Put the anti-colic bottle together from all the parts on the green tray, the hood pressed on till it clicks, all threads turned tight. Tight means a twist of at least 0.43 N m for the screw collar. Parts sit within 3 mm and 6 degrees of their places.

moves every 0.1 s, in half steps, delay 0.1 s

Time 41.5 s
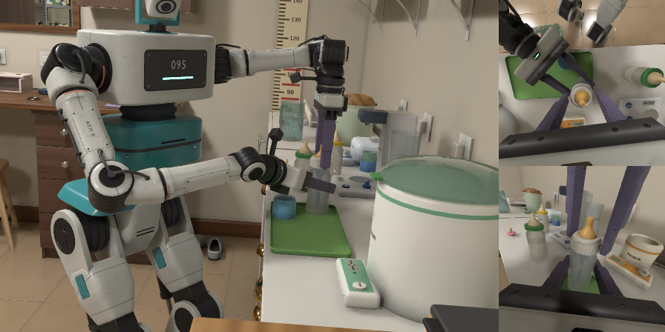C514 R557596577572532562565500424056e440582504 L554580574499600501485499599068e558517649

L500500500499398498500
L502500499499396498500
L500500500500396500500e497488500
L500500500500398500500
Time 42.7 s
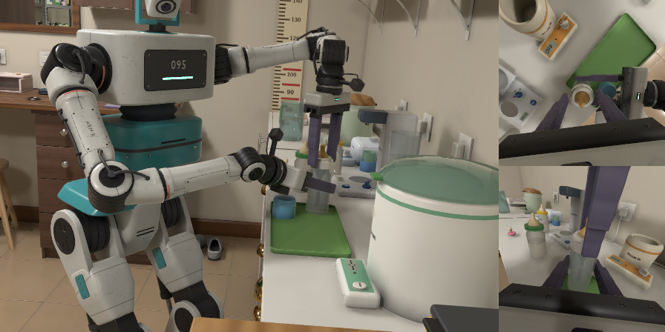C514 R557595577572532562565500424056e440582504 L553580574500600501440501420068e557511649

L501500502500398500500e497488500
L500500500502398499500
L500500500502398499500
L500502500500396500500
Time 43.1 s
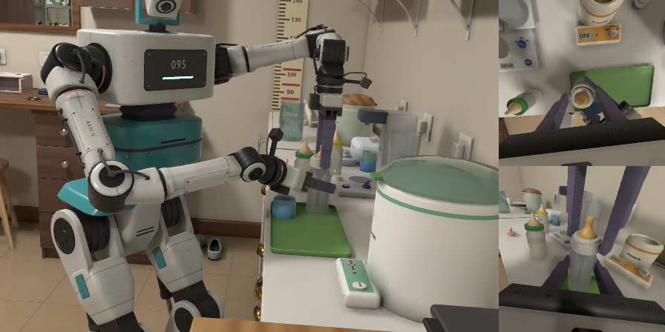C514 R557595577572532562565500424056e440581504 L554580574500600501513501401068e556509649

L500502500500400500500e496488501
L500500500502418499500
L502498499502438499500
L500500500500462500500
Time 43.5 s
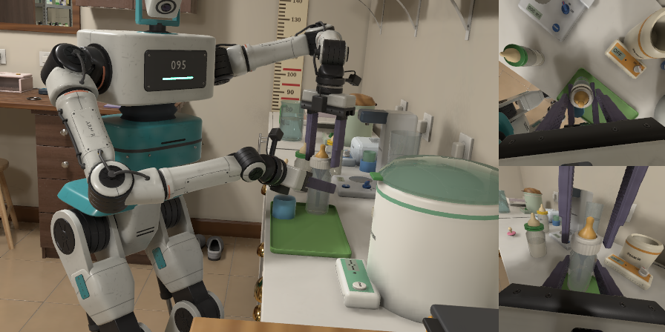C514 R557596577572532562565500424056e440582504 L554580574500600501575501434068e555507649

L500500500500480500477
L500500500500488500500
L500500500500492500500
L500500500500496500500
